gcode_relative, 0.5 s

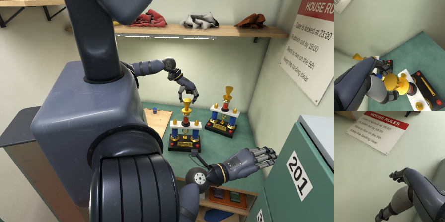R 469 -82 1137, 84 -2 -54, 54 -2 84, 96, tips 15 -12 123, 21 106 124, 4 106 125, -13 107 122, -28 104 102. L 423 405 1123, -1 0 -100, -92 38 1, 47, tips 16 -16 125, 24 -78 126, 6 -78 126, -10 -41 66, -22 -40 59. Base. Camera 78 -360 1602, 24 80 -55, 96 -29 -1

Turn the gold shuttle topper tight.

T2 G91 G1 X0.1 Y-0.2 Z0.2 A0.1 B-0.1 C49.0 S47.4
